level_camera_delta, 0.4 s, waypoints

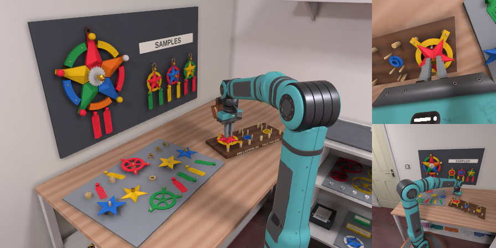R 195 633 1182, 0 100 0, -86 0 -51, 13. Camera 708, 0 44 90, 100 1 0

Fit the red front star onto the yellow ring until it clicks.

R500500499499500500513
